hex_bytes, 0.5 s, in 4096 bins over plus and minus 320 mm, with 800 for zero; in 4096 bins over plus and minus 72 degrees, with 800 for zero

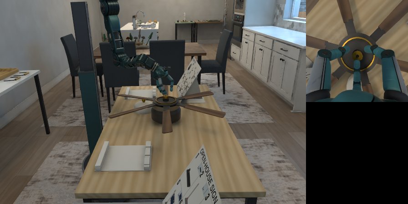R 68 527 1497, 32 89 -31, -93 25 -26, 43, tips 0 -30 152, 26 15 153, -25 15 152. Base. Camera 723, -1 37 93, 100 3 0

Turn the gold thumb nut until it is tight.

7D77E9855847823787B44800800800800800800800800800800800800
